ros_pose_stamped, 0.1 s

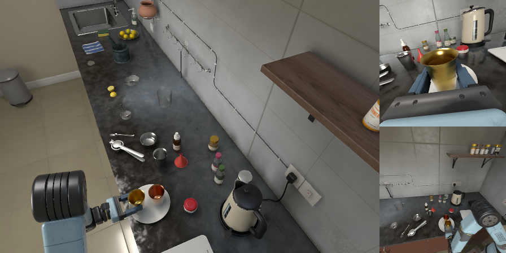R 553 324 84, 96 -26 -10, -26 -97 0, 60. Camera 402 -161 1100, 46 49 -74, 75 -66 3
pose: {position: {x: 0.5531, y: 0.3236, z: 0.0839}, orientation: {x: 0.736, y: -0.098, z: 0.665, w: 0.089}}
gripper: {position: 0.0599}

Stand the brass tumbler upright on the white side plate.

pose: {position: {x: 0.5530, y: 0.3227, z: 0.0826}, orientation: {x: 0.736, y: -0.095, z: 0.665, w: 0.086}}
gripper: {position: 0.0515}
